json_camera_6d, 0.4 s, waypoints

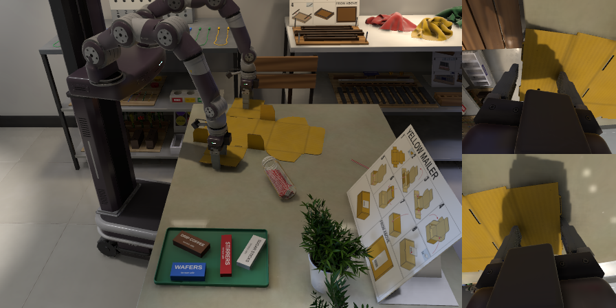R -41 17 1501, 5 78 62, -27 61 -74, 75. L 78 -236 1866, 1 86 51, -26 50 -83, 75. Base. Camera 1628, -3 -82 -57
{"right": {"position": [-0.041, 0.017, 1.501], "rotation": [0.962, 0.131, -0.238, -0.267, 0.611, -0.745], "gripper": 0.075}, "left": {"position": [0.078, -0.236, 1.866], "rotation": [0.966, 0.127, -0.224, -0.257, 0.497, -0.828], "gripper": 0.075}, "base": [0.000, 0.000, 0.000]}

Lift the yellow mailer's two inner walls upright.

{"right": {"position": [-0.039, -0.009, 1.498], "rotation": [0.962, 0.129, -0.239, -0.267, 0.612, -0.745], "gripper": 0.075}, "left": {"position": [0.073, -0.249, 1.843], "rotation": [0.966, 0.126, -0.226, -0.259, 0.497, -0.828], "gripper": 0.075}, "base": [0.000, 0.000, 0.000]}
